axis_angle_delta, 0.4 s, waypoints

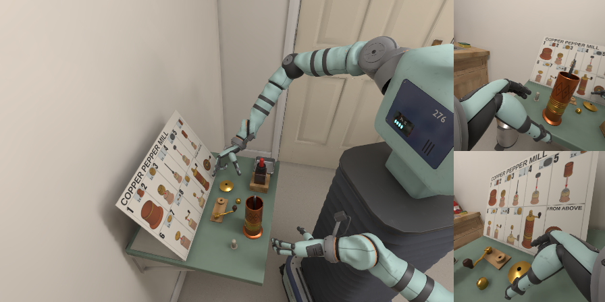R 493 -264 903, 15 81 -57, 98 -18 0, 60, tips 12 -11 103, 13 87 104, 5 37 64. L 374 55 962, 23 -79 -57, -96 -28 0, 76, tips 12 5 105, 20 -83 105, 5 -84 105. Base. Camera 595 397 1686, -12 -70 -70, -98 20 -3

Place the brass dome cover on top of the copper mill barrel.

right position: 0.0 0.4 -0.8; gripper: 5.3; thumb: 0.0 0.9 0.1; index: 0.0 -0.5 0.1; middle: 0.1 -0.1 -0.2
left position: 0.0 0.0 0.0; gripper: 7.6; thumb: 0.1 0.0 0.0; index: 0.0 0.0 0.0; middle: 0.0 -0.1 0.0
base: 0.0 0.0 0.0
